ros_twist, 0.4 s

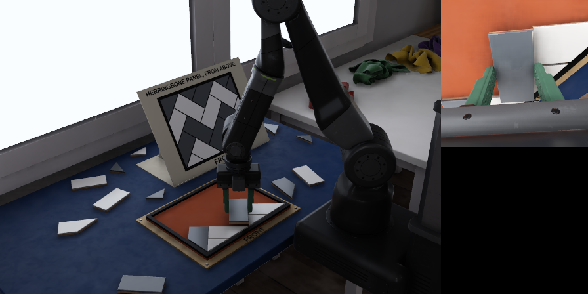R 336 149 47, 0 -1 -100, -70 -71 0, 50. Base. Camera -539 1053 903, 63 -61 -47, -70 -72 -1

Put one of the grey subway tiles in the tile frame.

twist: {linear: {x: 0.002, y: 0.002, z: 0.001}, angular: {x: 0.00, y: 0.00, z: 0.00}}
gripper: {position: 0.044}
cmd_vel: {linear: {x: 0.000, y: 0.000}, angular: {z: 0.000}}
